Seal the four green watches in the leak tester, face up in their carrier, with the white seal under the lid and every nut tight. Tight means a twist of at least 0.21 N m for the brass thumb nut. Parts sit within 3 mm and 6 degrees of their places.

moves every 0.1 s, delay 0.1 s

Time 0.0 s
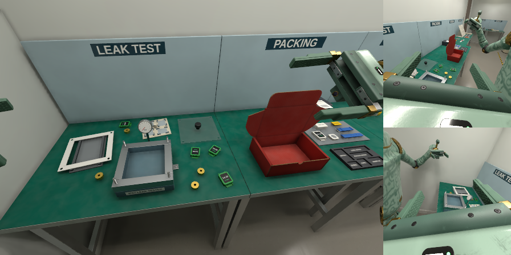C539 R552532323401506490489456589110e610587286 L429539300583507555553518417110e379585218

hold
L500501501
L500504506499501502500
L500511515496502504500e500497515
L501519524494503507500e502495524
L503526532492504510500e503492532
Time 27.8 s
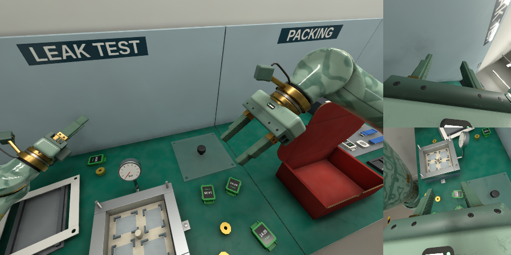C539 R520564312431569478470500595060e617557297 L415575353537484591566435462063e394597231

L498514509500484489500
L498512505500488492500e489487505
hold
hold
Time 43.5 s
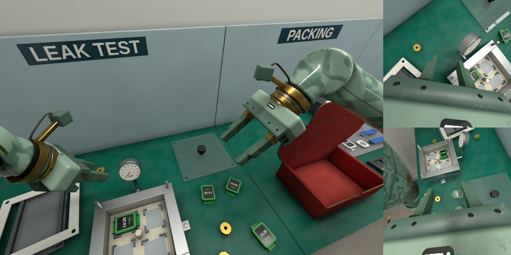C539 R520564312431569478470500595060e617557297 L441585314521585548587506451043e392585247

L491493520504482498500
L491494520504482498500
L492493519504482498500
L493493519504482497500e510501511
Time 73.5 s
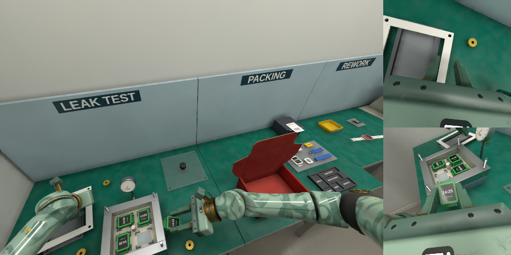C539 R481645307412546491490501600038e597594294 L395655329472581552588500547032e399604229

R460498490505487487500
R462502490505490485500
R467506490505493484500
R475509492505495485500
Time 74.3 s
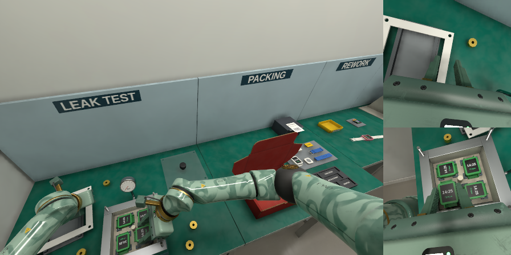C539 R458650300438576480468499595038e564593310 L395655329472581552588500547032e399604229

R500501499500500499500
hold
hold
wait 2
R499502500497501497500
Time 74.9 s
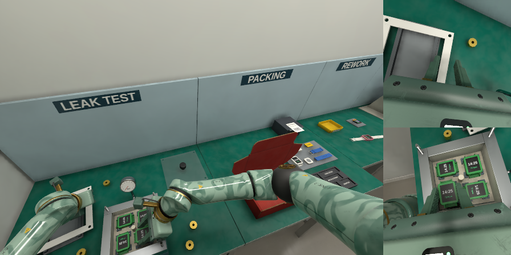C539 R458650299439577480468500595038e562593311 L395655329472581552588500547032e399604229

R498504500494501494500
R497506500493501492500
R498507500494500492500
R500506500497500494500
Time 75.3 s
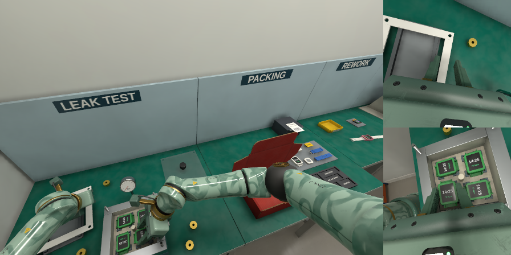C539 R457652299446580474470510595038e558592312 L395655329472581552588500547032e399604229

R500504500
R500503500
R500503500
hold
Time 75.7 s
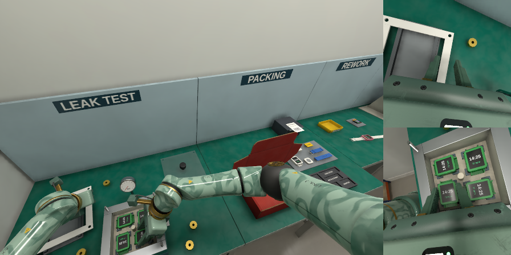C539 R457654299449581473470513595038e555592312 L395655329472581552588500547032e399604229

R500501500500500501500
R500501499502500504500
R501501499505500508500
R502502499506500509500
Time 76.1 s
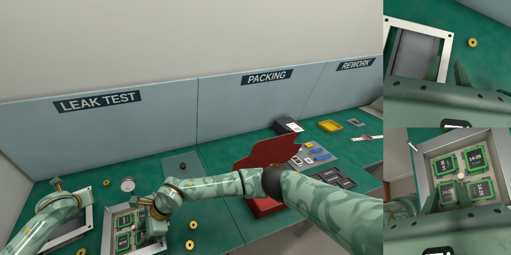C539 R457655299446580474470510595038e556593311 L395655329472581552588500547032e399604229

R501502498505500508500
R500501499503500505500
R500500499
hold
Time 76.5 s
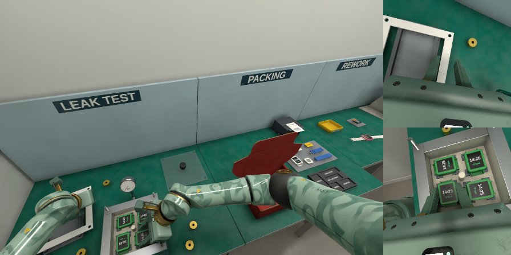C539 R457656299438576479469501595038e561596309 L395655329472581552588500547032e399604229

hold
R500500500500500500510 L499509501
R500500500500500500505 L498518502
L498521502
R500498500 L498517501
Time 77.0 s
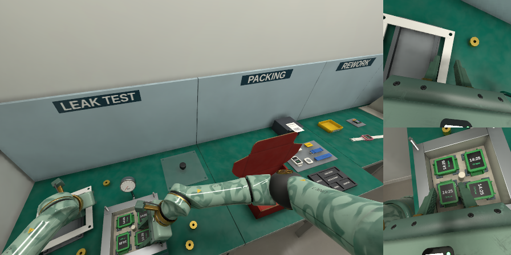C539 R457656299438576479469501595045e561596309 L395659330472581552588500547032e399605230

R501494500 L499513500
R501489500 L500509499
R500483499 L500505499
R500479499 L500502499499500500480
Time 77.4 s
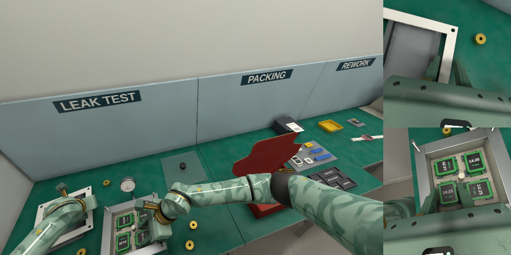C539 R457654299438576479469501595043e561595309 L394665330472581552588500547032e401605231

R500478500
R500480500 L500499500500500500500
R500487500
hold
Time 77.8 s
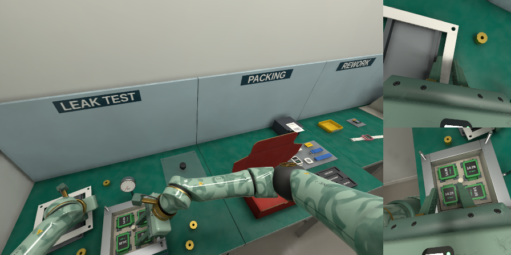C539 R457645299438576479469501595043e563592312 L394665330472581551588500547022e401605231

hold
hold
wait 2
R510502507500501505500 L505488493
R521504515499503510513 L510476485500501500500e495501483
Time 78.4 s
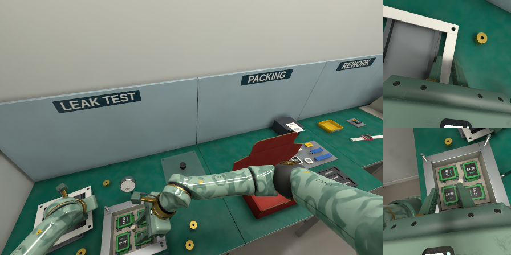C539 R457644299438576479469501595043e563591312 L394665330472581551588500547022e401605231

R531505522499506514500 L518466478500502499500e493501477
R535505524498508517500 L523462474500503499500e494500476
R535506524499510517500 L528463472499503500500
R533506525499512516500 L532466473
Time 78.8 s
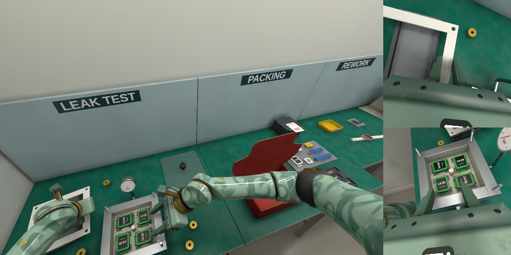C539 R468646308424563483476498597056e579593307 L400653322474581552589499545022e398606223

R529506523499514513500 L536469474499502501500
R525506522500516512500 L540472475
R520506519500517510500 L544477477500502500500
R516506519500518509500 L547481480500503500500
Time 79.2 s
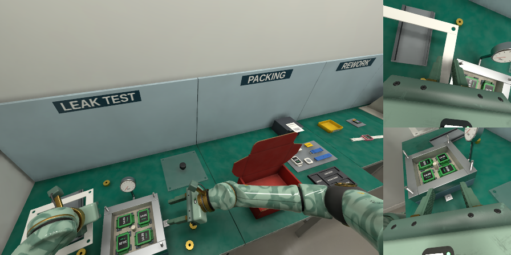C539 R481649318411547499497495600056e592595297 L415640311475582552590500543022e401608217

R512506519499518507500 L550487485e534518502
R510506518499518506500 L553492491500502500500e540518506
R508505518500519506500 L554499498500503500500e540515510
R507506517500519505500 L553505503500504500500
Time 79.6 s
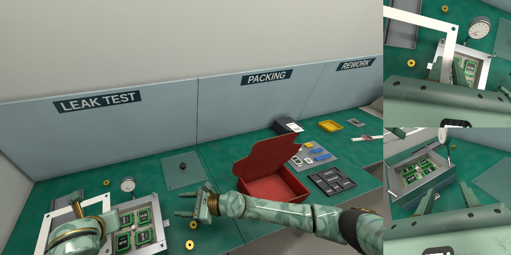C539 R487652326410537522523497597056e596601285 L436634305477581553592500540022e414615217

R505506518499520504500 L551510509500504500500
R503505520499520503500 L548513513500504500500
R503504523499519501500 L542514514500503500500
R502504524498519500500 L534513512500503500500
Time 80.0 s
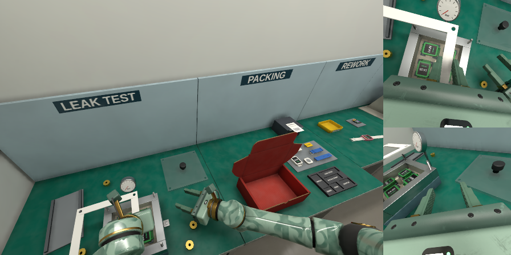C539 R490654334418533547549500587056e593605281 L457638309479581554594501535022e428618224

R501503526497519498500 L524510509
R499502527496519497500 L516507506
R499500530495518495500 L508504503
R498499531493518494500 L502501501500501500500
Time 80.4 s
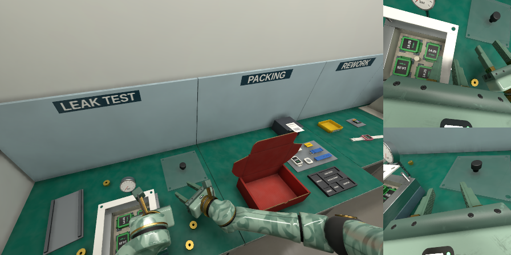C539 R490656345434537566571502570056e588606285 L468643313481581555595500533022e434618230

R497498534491517493500
R497496536490516493500
R497495538489514493500
R497494537488513493500
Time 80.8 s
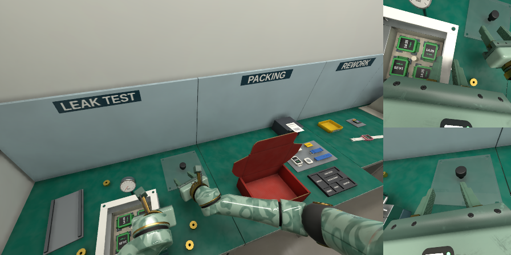C539 R489655359455550574586502551056e577605293 L469643313481581555595500532022e434618230

R497493533489511493500
R498493528490509494500
R499495521492506496500
R499496515494504498500
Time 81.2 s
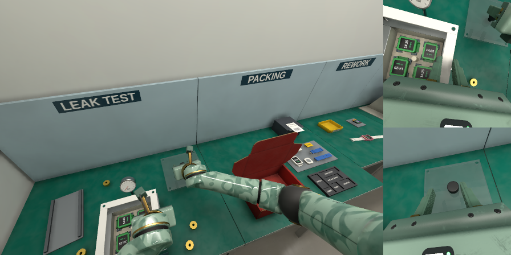C539 R488653373472565571593500537056e566601302 L469643313481582555595500532022e434618230

R500498508497503499500
hold
hold
hold
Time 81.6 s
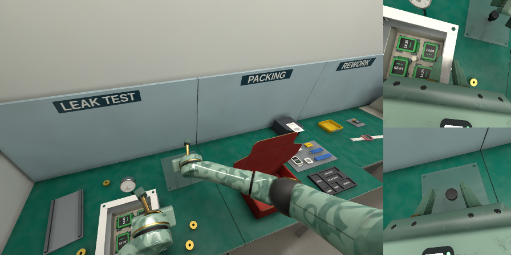C539 R487652377477569568595500533056e562599305 L469643313481582555595500532022e434618230

L500500500
L500502502501500500500
L500503502
L499504501
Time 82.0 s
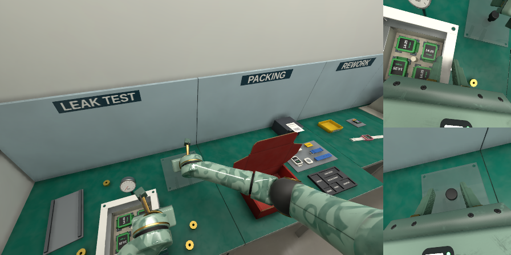C539 R487652377477569568595500532056e562599305 L468644314482581555595500532022e433618230

L500503500
L500502500
L500502500
hold
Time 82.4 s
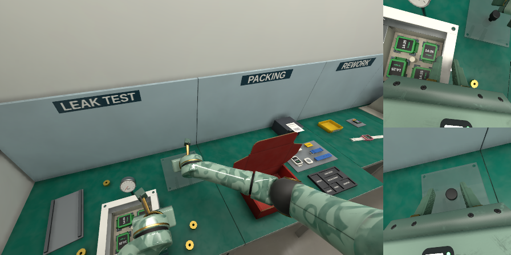C539 R487652377476569568595500532056e562599305 L468645314482581556595500532022e432617230

L500502499
L501503499
L501504499
L500505500
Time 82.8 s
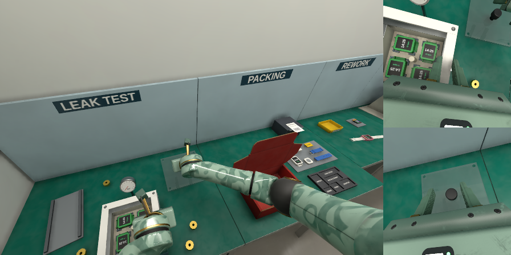C539 R487652377476569568595500532056e562599305 L468647314481581556595500532022e432617230

L499505500
L499505500
L500505499
L500506499
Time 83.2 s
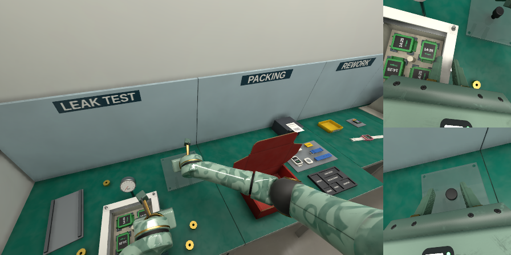C539 R487652377477569568595500532056e562599305 L468649314482581556595500532022e431617230

L500506499
L500505500
L500504500
L500503499
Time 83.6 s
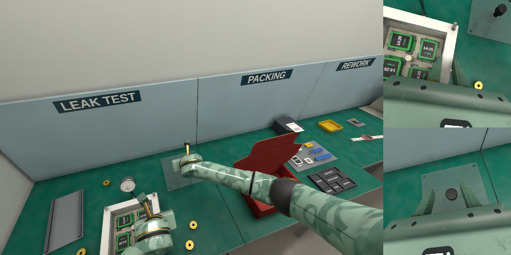C539 R487652377477569568595500532056e562599305 L468651314482581556595500532022e431617230

L500502499
hold
L500499500
hold
hold
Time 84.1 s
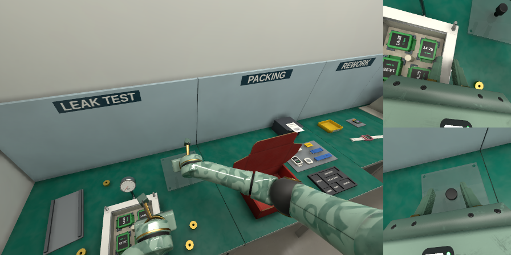C539 R487652377476569568595500532056e562599305 L468652314481581556595500532022e430617230

hold
hold
hold
R501508501 L501500499500500500510
R502516503499501500500
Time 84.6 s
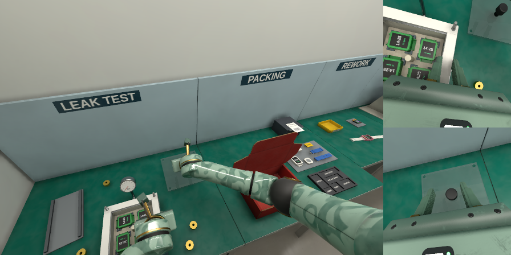C539 R487652377476569568595500532056e562599305 L468652314482581556595500532022e430617230

R502520502
R502519501 L500498500
R501517500 L500495500
R501513500 L500491499
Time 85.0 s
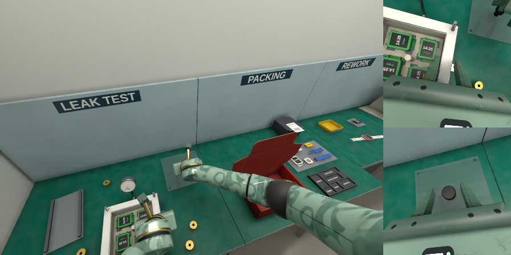C539 R488661378477570568595500531056e559600304 L468652314482581556595500532032e431617230

R500510500 L500486499
R499508499500500501500 L500482500
L500480500
L500482500
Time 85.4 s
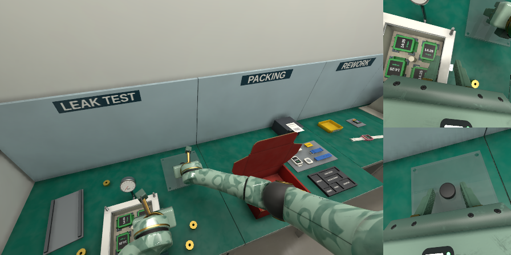C539 R488665378477570568595501531056e557601304 L468645314482581556595500532032e432617230

R501499500 L500488500
hold
hold
R500500500500500500464
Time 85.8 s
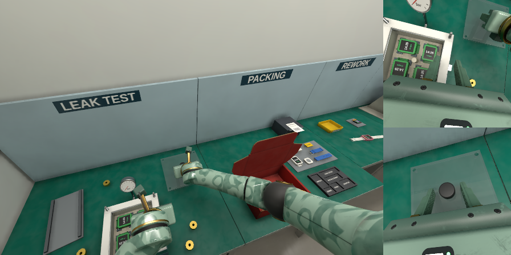C539 R488665378477570568595501531056e557601304 L468641314482581556595500532032e434618231

hold
hold
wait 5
R499498499
hold
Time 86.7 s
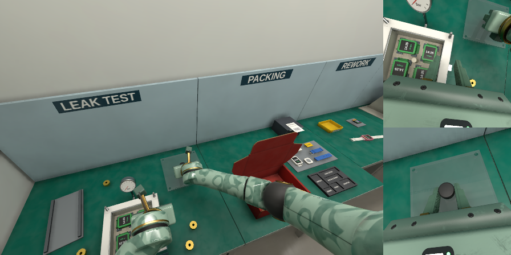C539 R488665378477570568595501531031e557601303 L468641314482581556595500532032e434618231

hold
hold
L488495498501501500500
R500497498 L474490498501502500514
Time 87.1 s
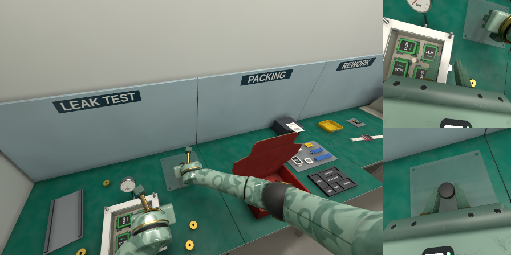C539 R488665378477570568595501531031e557601303 L468641314482581556595500532032e434618231

R501490489 L461486497501502499500
R502482478 L454485498501503499500
R504474467 L451485500502503500500
R505468460 L450487503502503500500
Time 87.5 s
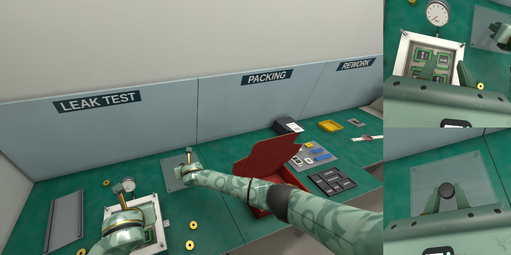C539 R488662374477570568595501531031e561602302 L454637313484581557596498529046e421616227

R505466457500499501500 L450492508501502500500
R505467456 L450498514501502500500
R504469456500499500500 L454505521501501501500
R502471455500499500500 L458511527502501501500e481486506
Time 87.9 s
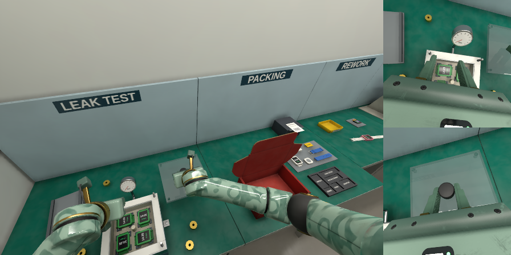C539 R491648357476570567595502533031e572604296 L433633317486579560597498525046e404609225

R499473454 L464517532
R495475453500498501500 L468521535502500501500
R489479452500498500500 L472523538502500501500
R483485452 L475525538503500501500
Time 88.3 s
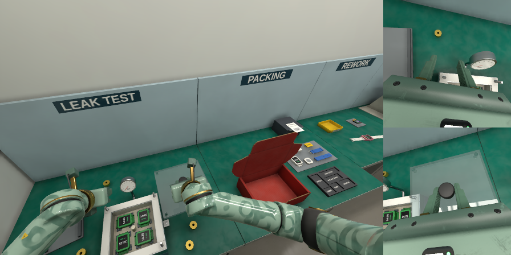C539 R491637338475570566594501534031e575608289 L417640330486578561597499524046e398604229

R473490456499499499500 L476526539503500502500
R464495462 L479526537
R456499470 L483522533502500501500
R452501476500501501500 L487519527502500501500
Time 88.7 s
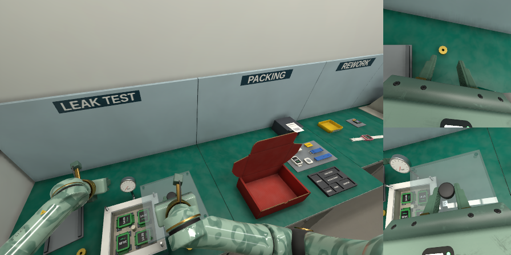C539 R481634320475572565593500536031e563615280 L406651346485576563597499524046e400601240

R451502480501501501500 L491514520502500501500
R454503481501501501500 L495510513
R459504482501501501500 L498506506
R467504485501501501500 L500502502
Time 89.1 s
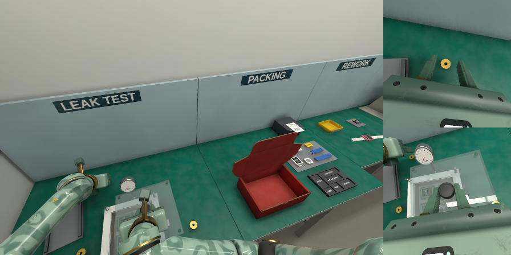C539 R461635311476571566594500534031e544616274 L401657355484574565597500524046e404599249

R475504489501501501500
R483503492e486495502
R492501496
hold
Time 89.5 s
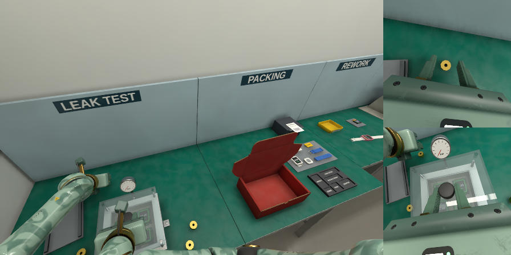C539 R450638307477570567595501532031e533614272 L401658355484574565597500524046e404599250

R501498499500500501500
R501498499
hold
R500499499501500500500
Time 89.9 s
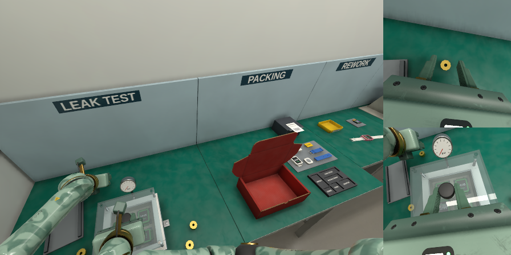C539 R449638306476570567595502532031e533614272 L401658355484574565597500524046e404599250

R500500500
R501501501
R502503503500501499500
R502504502
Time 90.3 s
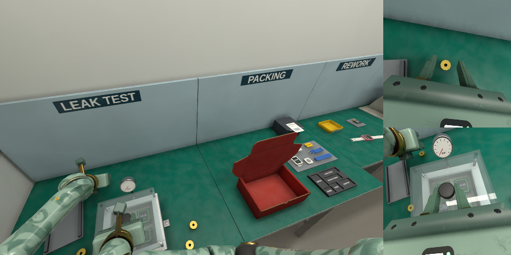C539 R449638306476570568595501532031e533614273 L401658355484574565597500524046e404599250

R501504501
R501504500
R501504500
R501503500
